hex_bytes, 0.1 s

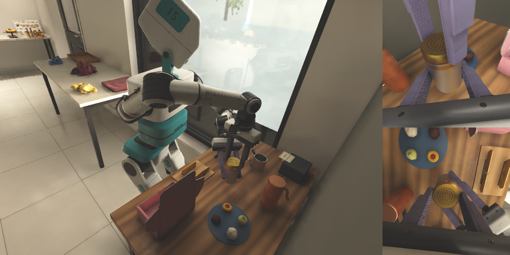R 208 515 568, 0 100 0, -68 0 74, 57. L 209 591 561, 9 50 -86, -99 0 -10, 57. Base. Camera 715, 4 54 84, 100 -6 0

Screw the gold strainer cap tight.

8008008007FE801811784800800800800800800A13800800800
